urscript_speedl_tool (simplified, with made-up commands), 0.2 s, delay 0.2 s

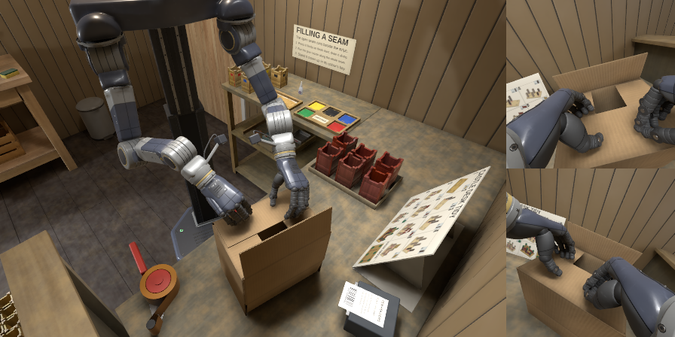R -40 609 490, 41 91 8, 59 -20 -78, 0, tips 14 41 124, 21 50 125, 4 50 125, -12 48 120, -28 53 110. L 56 611 502, -29 90 -34, -60 11 79, 47, tips 16 -16 124, 21 -78 125, 4 -79 125, -12 -78 122, -27 -81 109. Base. Camera 862, -2 67 74, 100 3 0

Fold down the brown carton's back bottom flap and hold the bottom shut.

right: speedl(in_tool([-0.007, 0.011, 0.002, -0.07, -0.03, 0.11]), a=5)
right: rq_move(255)
right: set_thumb([0.000, 0.000, 0.000])
right: set_index([0.000, 0.000, 0.000])
right: set_middle([0.000, 0.000, 0.000])
right: set_ring([0.000, 0.000, 0.000])
right: set_little([0.000, 0.000, 0.000])
left: speedl(in_tool([0.031, -0.005, -0.059, 0.00, 0.00, 0.00]), a=5)
left: rq_move(125)
left: set_thumb([0.000, 0.000, 0.000])
left: set_index([0.000, 0.000, 0.000])
left: set_middle([0.000, 0.000, 0.000])
left: set_ring([0.000, 0.000, 0.000])
left: set_little([0.000, 0.000, 0.000])
set_base([0.000, 0.000, 0.00])
